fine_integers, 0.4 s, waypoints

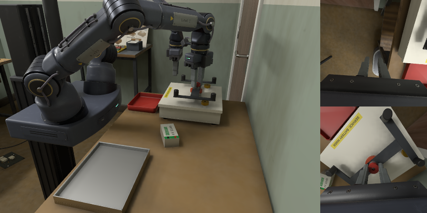R 530 49 966, 0 0 -100, 61 79 0, 25. L 411 259 941, 0 0 -100, 0 -100 0, 22. Base. Camera 572 -795 1254, -20 88 -43, 97 22 1
52997,4892,96559,10129,29734,-11,2490,41143,25897,94088,-31397,61,0,2152,0,0,0

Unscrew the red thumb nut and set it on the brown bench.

53015,4909,96532,698,31420,-35,3590,41103,25900,94090,-31412,1,19,2152,-2,-15,-5
